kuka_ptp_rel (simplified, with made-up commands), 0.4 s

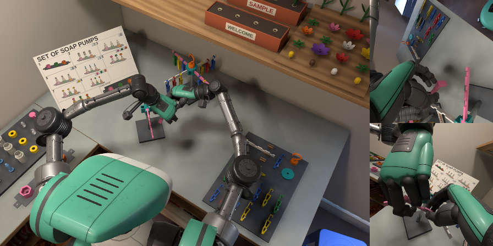R joints 99 14 -77 51 137 -71 -50, 586 76 214, -28 40 -87, 13 92 38, 0, tips 14 40 124, 23 55 125, 5 54 126, -10 43 56, -22 42 51. L joints 103 41 -71 102 93 -81 -48, 537 80 226, 44 21 -87, 15 94 30, 20, tips 15 -29 124, 24 -65 126, 6 -64 125, -10 -40 66, -22 -39 60. Torso joints 178. Base. Camera -103 -246 1181, 54 20 -82, 35 -94 0

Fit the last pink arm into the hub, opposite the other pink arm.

R: PTP_REL {A1 0.00, A2 -0.06, A3 -0.01, A4 -0.09, A5 0.00, A6 -0.02, A7 -0.02}
L: PTP_REL {A1 -0.48, A2 0.17, A3 -0.14, A4 -0.15, A5 -0.28, A6 0.37, A7 -0.45}
L: GRIP(20.0)
